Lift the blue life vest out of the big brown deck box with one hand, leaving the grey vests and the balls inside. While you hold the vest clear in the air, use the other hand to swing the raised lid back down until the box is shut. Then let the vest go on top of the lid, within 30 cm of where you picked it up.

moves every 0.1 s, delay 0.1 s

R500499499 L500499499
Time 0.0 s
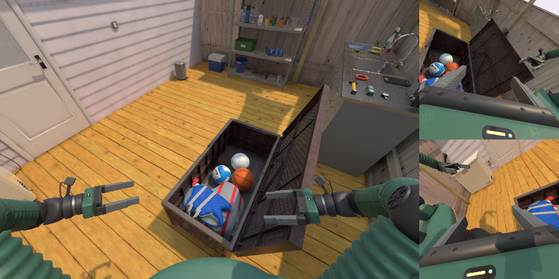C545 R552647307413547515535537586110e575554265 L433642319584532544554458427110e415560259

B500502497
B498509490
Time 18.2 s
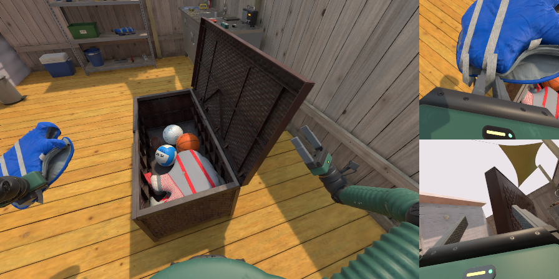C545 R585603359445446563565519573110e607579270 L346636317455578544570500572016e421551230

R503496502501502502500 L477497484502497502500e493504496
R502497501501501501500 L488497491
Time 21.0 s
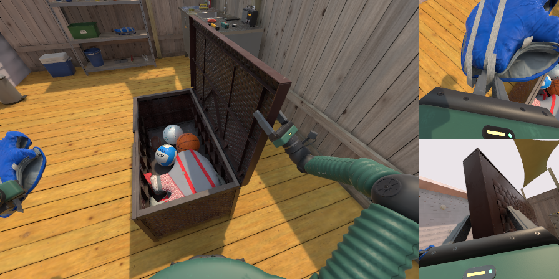C545 R550590379439450561569502572087e591572279 L335636310452577542566500575014e417553227

R444502479505499487500
R445505479505499487506
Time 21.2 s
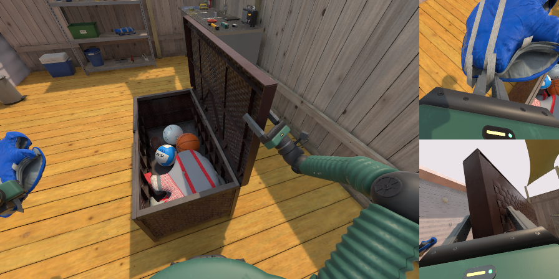C545 R539590375434453559569494572087e587568278 L335636310452577542566500575013e417553227

R446508480504499487500
R447511482504499487505
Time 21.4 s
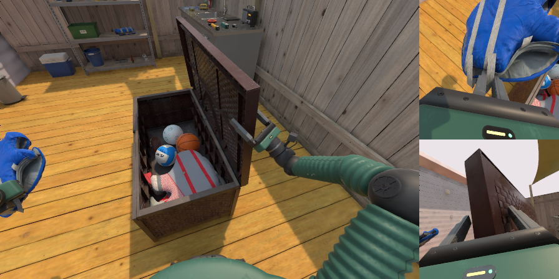C545 R527591371430458557568485572093e583565277 L336636310452577542566500575013e417553228

R447514482505499487500
R449517482505499488500
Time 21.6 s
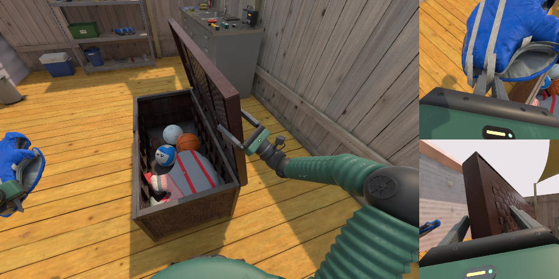C545 R512595366425464555565474571099e577562278 L336636310452577542566500575013e417553228

R454519484505498489500
R454521485505497489504
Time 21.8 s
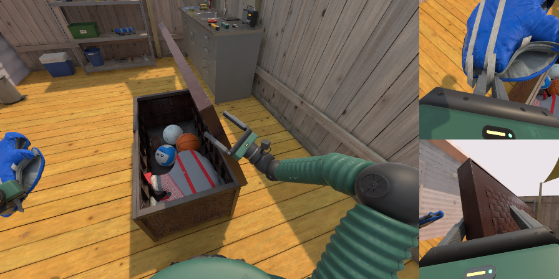C545 R504598363422468554563467570099e575561278 L336636310452577542566500575013e418553228

R455524486505497489500
R457526486505498490500
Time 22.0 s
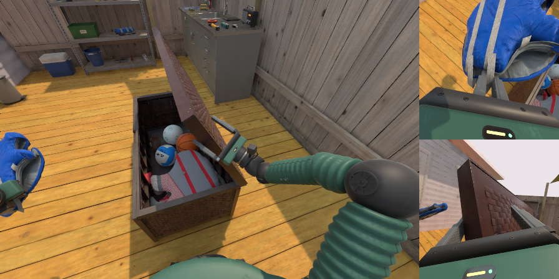C545 R493603360419472551558459570105e572562281 L336636310452577543566500575013e418553228

R459529487505497490500
R460532488505497490505
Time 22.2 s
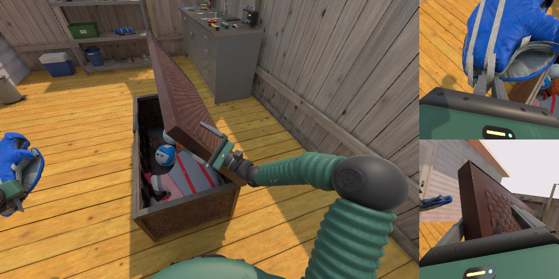C545 R482609357416477549554451569105e569563284 L336636310452577543566500575013e418553228

R463534488505497490500
R465535488504497489500
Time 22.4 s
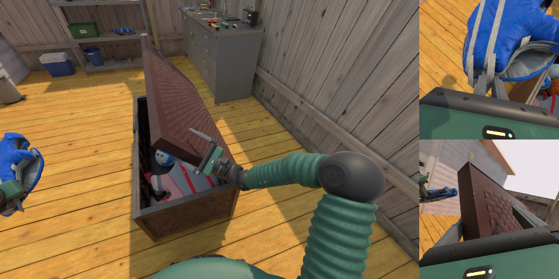C545 R472616354413482547548444568110e565566289 L336636310452577543566500575013e418553228

R468537488504496489500
R469540488504496490500
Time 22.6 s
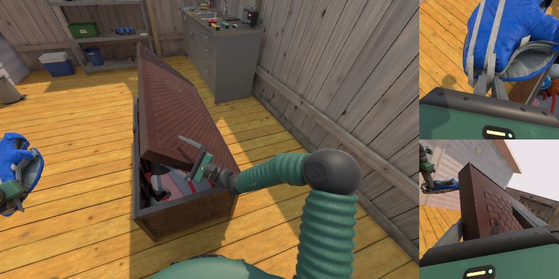C545 R463624350411487545542438566110e561569293 L336636310452577543566500575013e419553228

R472542489504496489500
R474543490504497489500
